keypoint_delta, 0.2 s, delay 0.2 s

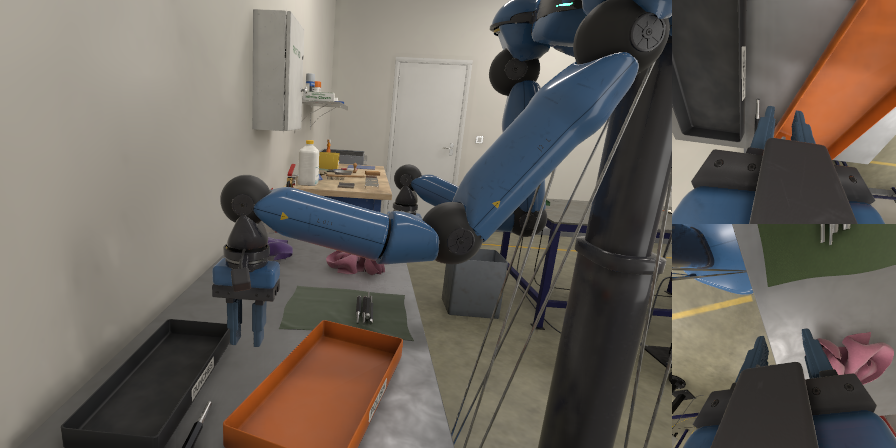R 205 375 1155, 0 100 0, -100 0 8, 50. L -125 351 622, 1 100 0, 100 -1 -7, 27. Base. Camera 469, 1 24 97, 100 -5 0

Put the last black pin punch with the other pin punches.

L461498423499501501499501500 B500500500
